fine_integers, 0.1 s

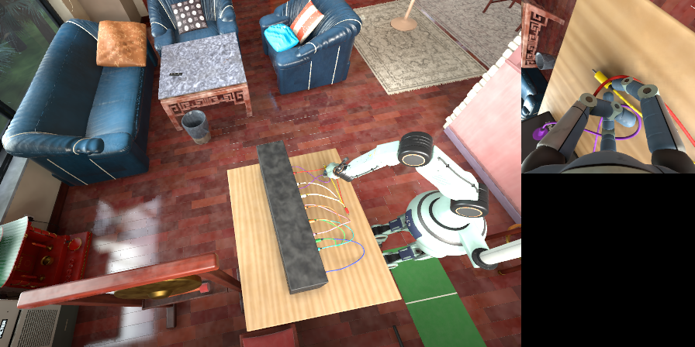R 451 -366 23, 13 -58 -80, -18 78 -59, 23, tips 0 28 102, 13 8 147, -13 8 147. Base. Camera 785 353 1254, 5 -51 -86, -99 6 -9
45099,-36553,2268,-3333,29056,-9595,2349,0,2842,10201,1333,760,14700,-1323,803,14678,0,0,0

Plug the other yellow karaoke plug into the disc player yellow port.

45115,-36734,2031,-3339,29045,-9606,2310,0,2843,10196,1344,757,14696,-1277,844,14692,5,-2,0
